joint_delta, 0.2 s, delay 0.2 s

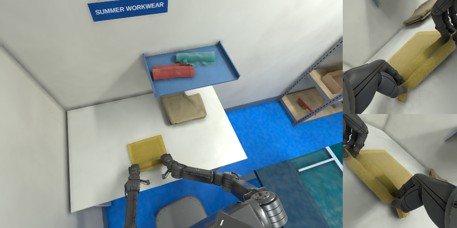R joints 19 13 -59 83 -13 -54 66, 474 6 22, 10 11 -99, 99 5 11, 4, tips 14 26 105, 18 41 105, 3 43 106, -11 39 102, -23 40 92. L joints 3 23 -25 90 16 -40 14, 489 174 21, 9 -8 -99, -97 22 -11, 3, tips 12 -27 105, 17 -43 106, 3 -42 105, -11 -39 102, -23 -40 92. Torso joints 870. Base. Camera 232 129 1214, 40 -24 -88, -42 -91 6

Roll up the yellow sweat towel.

R538492518505616425440496t500518494i499490496m501494497r500499500l500500500 L554497490504532375502497t502482494i499509496m501504498r500500500l500500500 B500500500
